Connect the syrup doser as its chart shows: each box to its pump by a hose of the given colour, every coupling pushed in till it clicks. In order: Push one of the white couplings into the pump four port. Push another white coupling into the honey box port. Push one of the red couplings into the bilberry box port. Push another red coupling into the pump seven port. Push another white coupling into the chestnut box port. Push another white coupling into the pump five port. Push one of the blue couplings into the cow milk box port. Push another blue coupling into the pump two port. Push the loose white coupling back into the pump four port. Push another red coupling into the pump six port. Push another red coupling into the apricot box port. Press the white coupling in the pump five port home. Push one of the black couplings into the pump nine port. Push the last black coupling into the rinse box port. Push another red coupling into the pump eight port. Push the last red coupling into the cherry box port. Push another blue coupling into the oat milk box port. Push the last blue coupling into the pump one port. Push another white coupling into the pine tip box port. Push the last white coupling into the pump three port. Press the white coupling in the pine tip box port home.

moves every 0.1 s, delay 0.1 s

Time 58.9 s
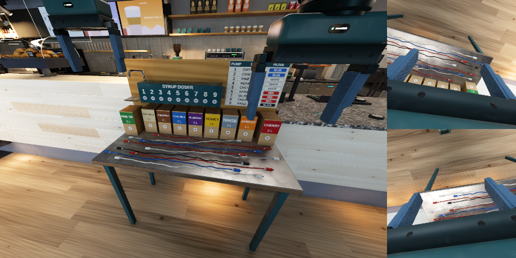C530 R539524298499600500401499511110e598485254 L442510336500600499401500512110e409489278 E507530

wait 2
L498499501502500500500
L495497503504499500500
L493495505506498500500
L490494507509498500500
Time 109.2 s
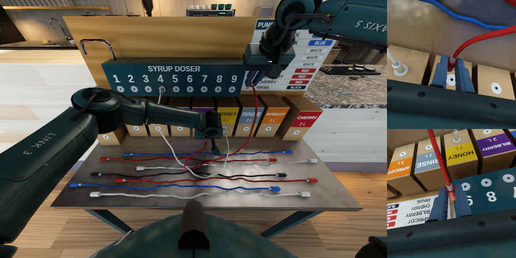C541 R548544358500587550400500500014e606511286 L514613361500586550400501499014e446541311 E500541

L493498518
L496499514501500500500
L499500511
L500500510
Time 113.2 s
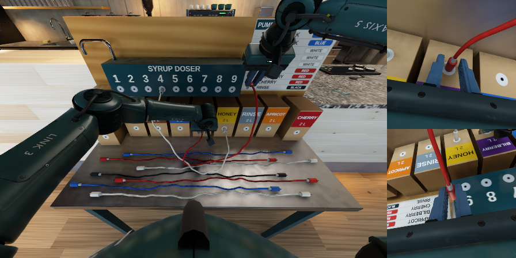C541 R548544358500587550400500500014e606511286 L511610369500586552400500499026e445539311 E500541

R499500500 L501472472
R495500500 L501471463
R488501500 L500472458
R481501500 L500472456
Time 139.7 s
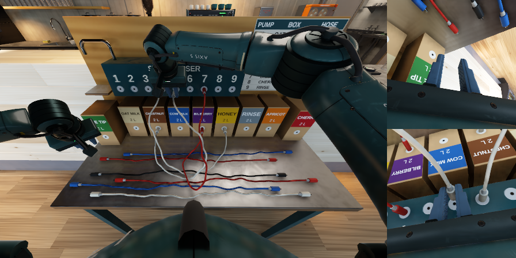C541 R481560371500586552400500500014e546517307 L404591329468587538423500436026e369535255 E500541

R501500511
R500500510
R500500510
R500500512
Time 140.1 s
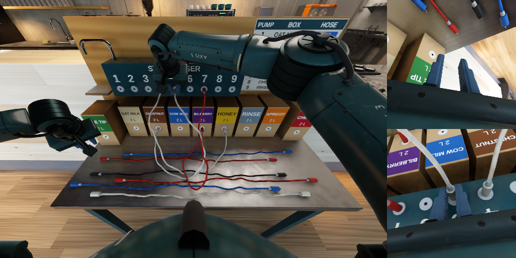C541 R481560375499586551400500499014e544518307 L404591329468587538423500436026e369535255 E500541

R500500513
R501501513
hold
hold
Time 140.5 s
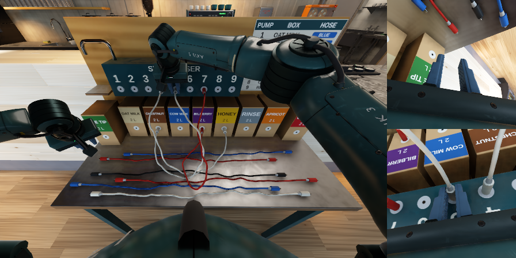C541 R481560377500586551400500499014e542519307 L404591329468587538423500436026e369535256 E500541

hold
R500500503
R500500499
R500500498
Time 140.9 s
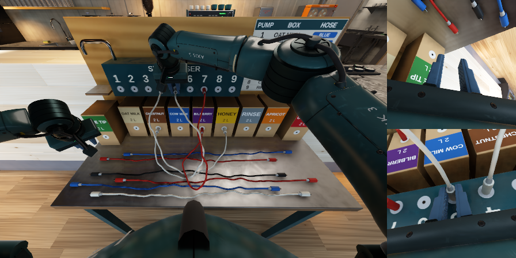C541 R481560376499586552400500499014e544518307 L404591329468587538423500436026e369535255 E500541

hold
hold
R500500498500500500512
hold
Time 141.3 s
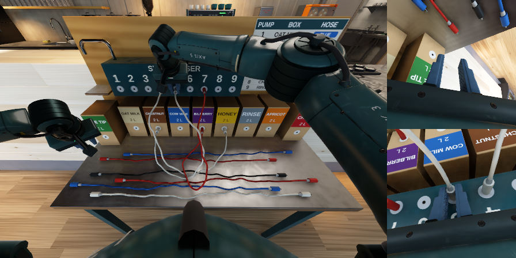C541 R481560376499585552400500499019e544518307 L404591329468587538423500436026e369535255 E500541

R500499500
hold
R500500500
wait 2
R500500501
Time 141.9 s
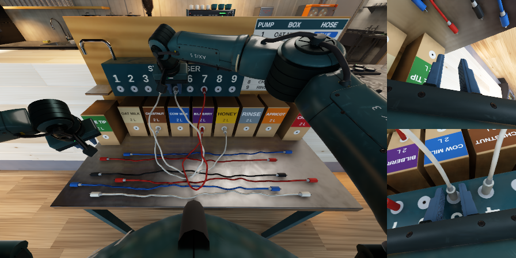C541 R481560376499585552400500499026e544518307 L404591329468587538423500436026e369535255 E500541

hold
hold
hold
R500489494 L501502501500499500500e502495504
R501480486500501500500 L502503502500497500500
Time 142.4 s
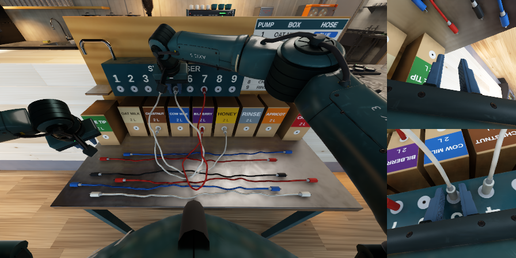C541 R481559376499585552400500499026e544517307 L404591329468587538423500436026e369534255 E500541

R506480474500505500500 L503503503500496500500
R511487462499508500500 L504505503500495500500
R515493454499510500500 L505506504500494500500
R518498450500512500500 L505507504500493500500
